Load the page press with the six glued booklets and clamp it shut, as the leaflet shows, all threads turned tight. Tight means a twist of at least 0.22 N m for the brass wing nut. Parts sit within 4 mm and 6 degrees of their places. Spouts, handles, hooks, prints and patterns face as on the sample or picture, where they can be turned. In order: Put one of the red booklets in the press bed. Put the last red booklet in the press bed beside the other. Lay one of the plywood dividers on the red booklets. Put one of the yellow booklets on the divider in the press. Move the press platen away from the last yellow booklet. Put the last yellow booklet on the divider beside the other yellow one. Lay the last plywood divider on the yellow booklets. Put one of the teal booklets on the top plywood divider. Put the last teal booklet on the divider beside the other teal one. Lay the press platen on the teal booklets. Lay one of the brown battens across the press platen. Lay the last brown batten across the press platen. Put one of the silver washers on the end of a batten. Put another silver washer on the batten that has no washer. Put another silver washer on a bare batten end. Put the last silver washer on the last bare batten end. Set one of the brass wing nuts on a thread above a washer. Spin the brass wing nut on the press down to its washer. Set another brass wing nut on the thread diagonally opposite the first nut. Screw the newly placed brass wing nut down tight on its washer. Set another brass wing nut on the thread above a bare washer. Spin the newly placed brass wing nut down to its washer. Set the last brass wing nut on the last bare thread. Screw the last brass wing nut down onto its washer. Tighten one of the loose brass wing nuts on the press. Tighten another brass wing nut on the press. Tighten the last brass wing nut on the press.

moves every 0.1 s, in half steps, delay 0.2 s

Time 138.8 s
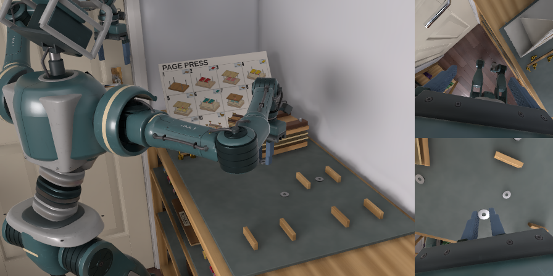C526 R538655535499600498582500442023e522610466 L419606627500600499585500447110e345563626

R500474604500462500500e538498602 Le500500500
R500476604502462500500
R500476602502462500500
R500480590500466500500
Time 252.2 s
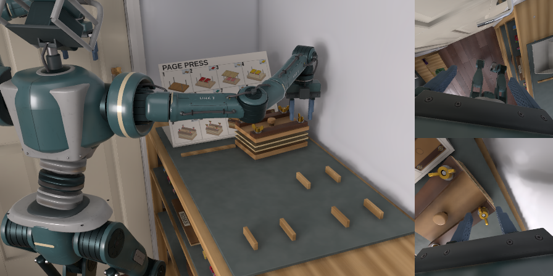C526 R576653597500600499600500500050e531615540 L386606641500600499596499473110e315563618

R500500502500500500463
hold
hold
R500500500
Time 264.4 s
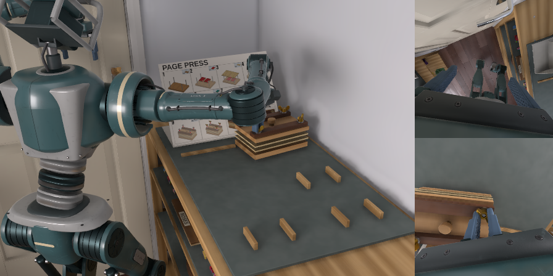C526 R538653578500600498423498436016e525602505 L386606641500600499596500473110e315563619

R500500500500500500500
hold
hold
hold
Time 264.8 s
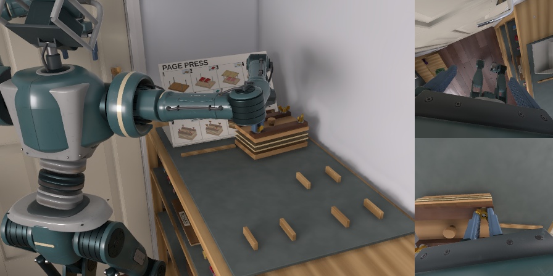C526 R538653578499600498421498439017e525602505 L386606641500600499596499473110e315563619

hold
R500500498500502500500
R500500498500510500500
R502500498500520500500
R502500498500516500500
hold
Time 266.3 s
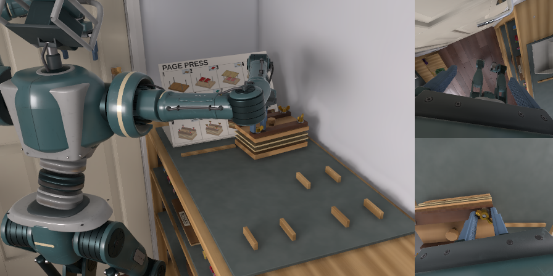C526 R538653578499600498415498447030e525602505 L386606641500600499596499473110e315563619

R494472508502468500500
R494480512500438500500
R494484514500424500500
R492486514500422500500
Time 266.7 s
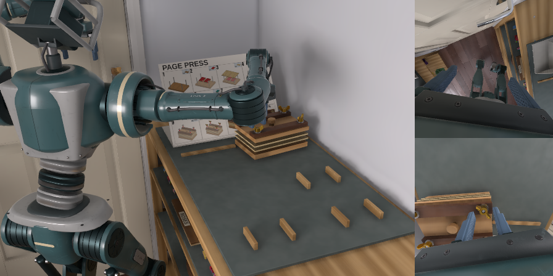C526 R537648579499600498430498429042e526603506 L386606641500600499596499473110e315563619

R490486516500422500500
R490488520500420500500
R488494526502418500500
R486498530500416500500
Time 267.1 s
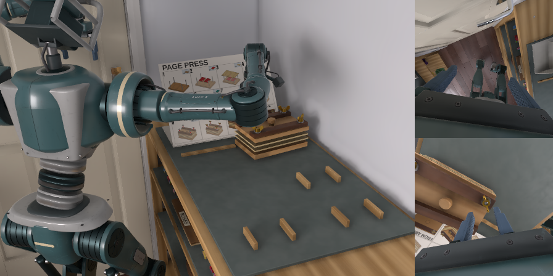C526 R536645582500600498474498403042e528605511 L386606641500600499596499473110e315563619

R486500532500414500500
R486500532500414500500
R486500530500416500500
R488500528500418500500
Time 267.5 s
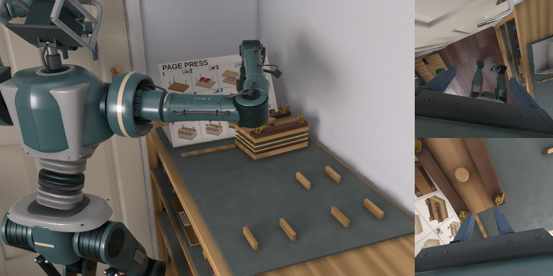C526 R533645589500600499537499407042e530610518 L386606641500600499596499473110e315563619

R488500526500418500500
R490500522500418500500
R490500522502418500500
R490500520502418500500e504500520
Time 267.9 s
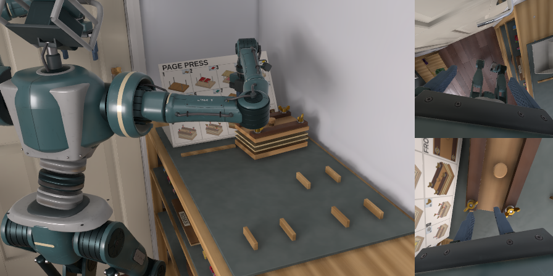C526 R530645595500600498584499446042e531613525 L386606641500600499596500473110e315563619

R492500516500420500500
R494498512500424500500
R496500510500424500500
R498500508500424500500
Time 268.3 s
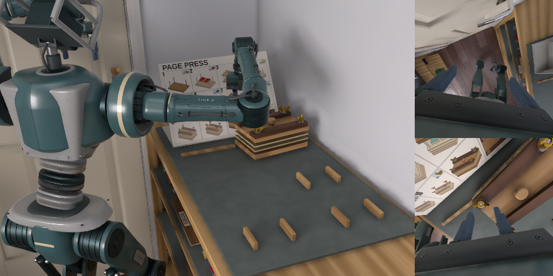C526 R528644599500600499599501510042e531614528 L386606641500600499596499473110e315563619

R496500506500426500500
R496500506502430500500
R498500504502456500500
R500500502500484500500
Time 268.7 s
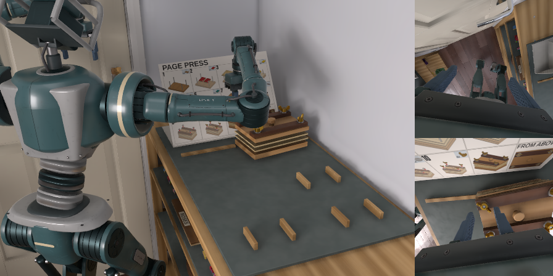C526 R527644600499600499579501561042e531615530 L386606641500600499596499473110e315563619

hold
hold
R500510500500502500488
R500522500
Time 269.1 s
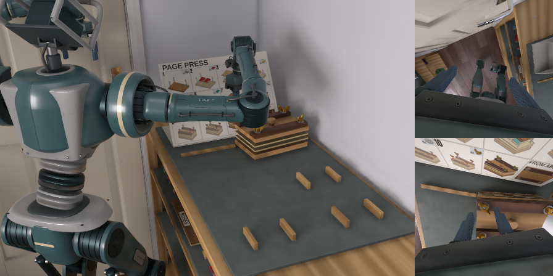C526 R527644601499600499574501567042e531615531 L386606641500600499596499473110e315563619

R502532500500500498500
R502536500
R500528500
R500518500
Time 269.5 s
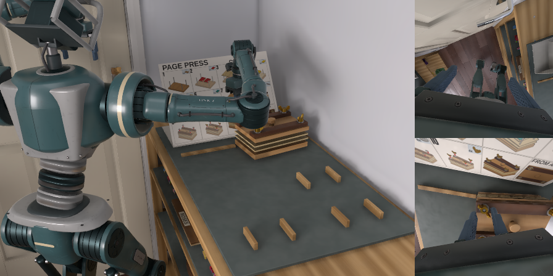C526 R528651601500600499575501567030e531615529 L386606641500600499596499473110e315563619

R502510500
hold
R500500500
R500498500500500500470
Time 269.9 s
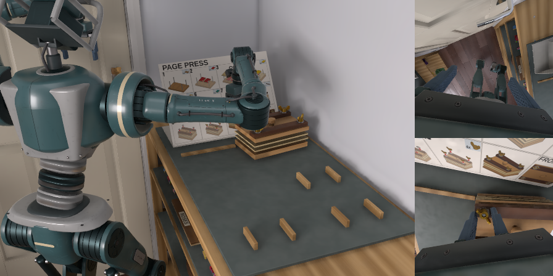C526 R528653601500600499575501566030e531616528 L386606641500600499596499473110e315563619

hold
R500500500
hold
hold
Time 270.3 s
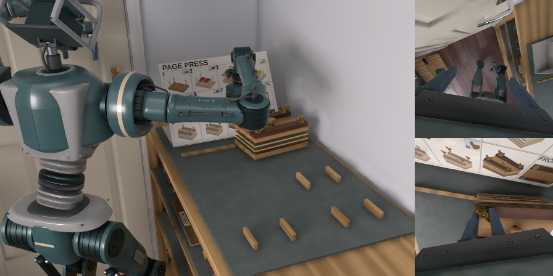C526 R528653601500600499575501567017e531616528 L386606641500600499596499473110e315563619

hold
R500500502500530500500
R500500502500558500500
R500500502500568500500
R500500500500568500500
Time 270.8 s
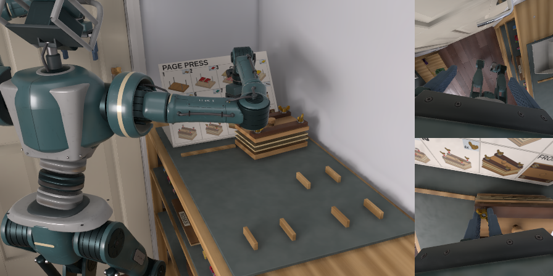C526 R528653601500600499584501555016e531616528 L386606641500600499596499473110e315563619

R500500500500560500500
R500500502500548500500
R500500502500542500500
R500500502502542500500
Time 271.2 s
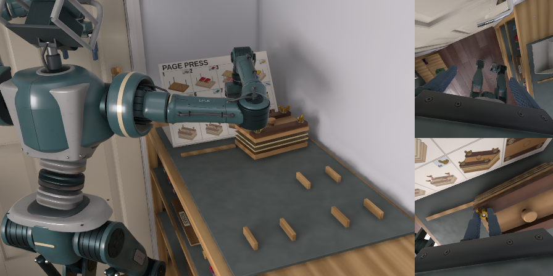C526 R528653601500600499599500512016e531616529 L386606641500600499596499473110e315563619

R500500500502542500500
R500500500500542500500
R500500502500542500500
R500500502500542500500
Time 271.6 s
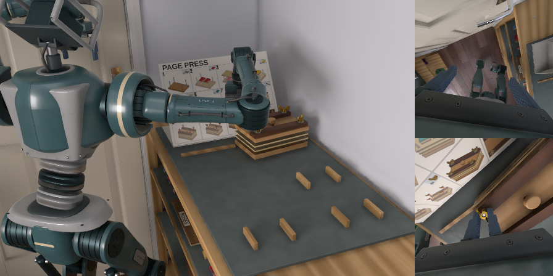C526 R528653601500600499598500481016e531616528 L386606641500600499596499473110e315563619

R500500502500542500500
R500500500500542500500
R500500500500542500500
R500500502500542500500
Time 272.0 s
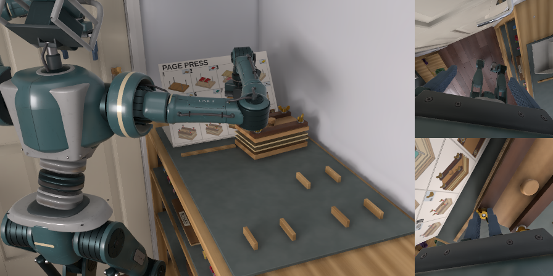C526 R528653601500600499585499448016e531616528 L386606641500600499596499473110e315563619

R500500502500542500500
R500500502500542500500
R500500502500542500500
R500500502500542500500
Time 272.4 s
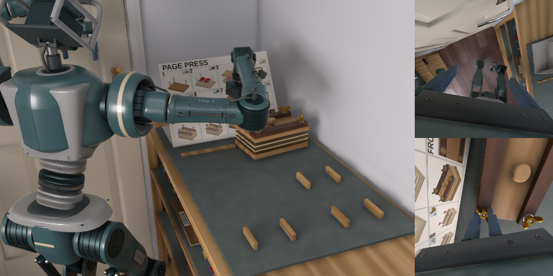C526 R528653601500600499565499424016e531616529 L386606641500600499596499473110e315563619

R500500502500542500500
R500500502500542500500
R500500502502542500500
R500500502502542500500
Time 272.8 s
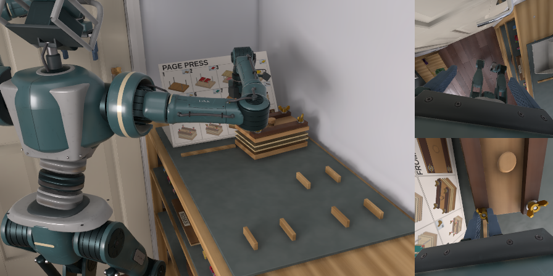C526 R528653601500600498539499408016e531616529 L386606641500600499596499473110e315563619

R500500502500542500500e502490498
R500500502500540500500
R500500502500532500500
R500500502500520500500
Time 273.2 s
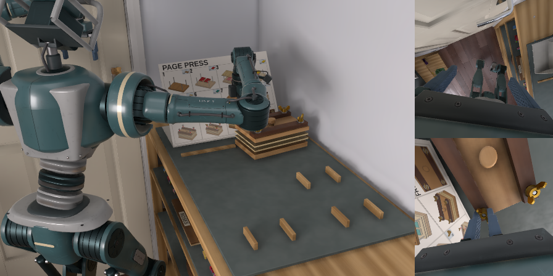C526 R528653601500600499509499400016e531615528 L386606641500600499596500473110e315563618

R500500502500514500500
R500500502500514500500
R500500502500516500500
R500500502500514500500
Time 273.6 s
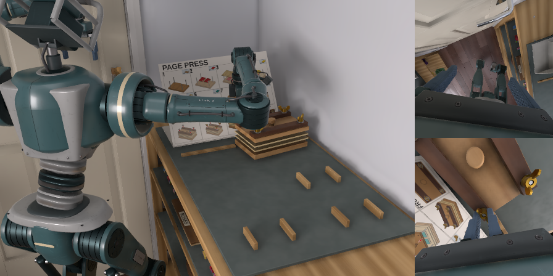C526 R528653601500600499496499400016e531615528 L386606641500600499596499473110e315563618

R500500502500514500500
R500500502500514500500
R500500502500514500500
R500500502500514500500
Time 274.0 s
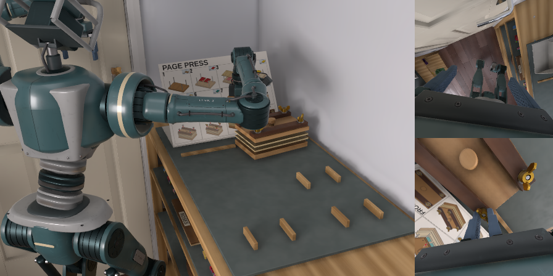C526 R528653601500600499485499401016e531615528 L386606641500600499596500473110e315563618

R500500502500514500500
R500500502500516500500
R500500502500526500500
R500500502502536500500
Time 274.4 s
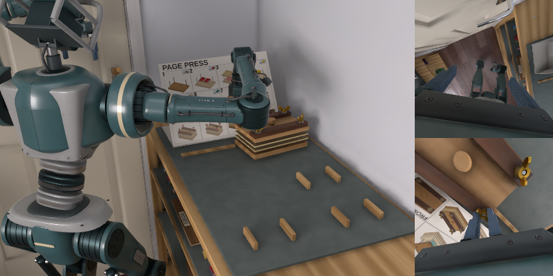C526 R528653601500600499476499403016e531615528 L386606641500600499596500473110e315563618

R500500502502542500500
R500500502500542500500
R500500502500542500500
R500500502500542500500
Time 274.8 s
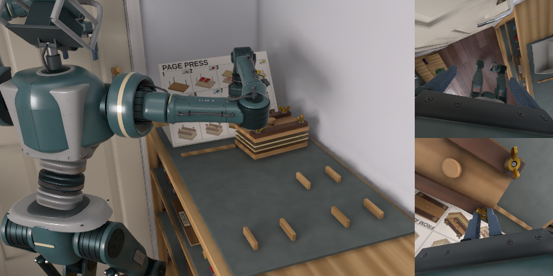C526 R528653601500600499448499414016e531615528 L386606641500600499596500473110e315563618

R500500502500542500500
R500500502500544500500
R500500500500490500500
hold
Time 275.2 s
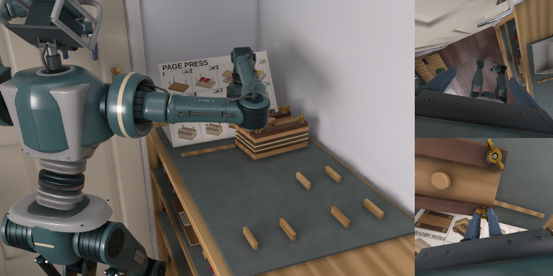C526 R528653601500600499426499433017e531616529 L386606641500600499596500473110e315563618

hold
hold
hold
R500500498500512500500
R500500498500520500500
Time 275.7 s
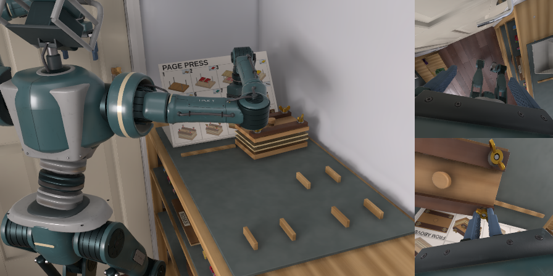C526 R528653601500600499434499425016e531616528 L386606641500600499596499473110e315563618

R500500498500516500500
hold
R500500498
hold
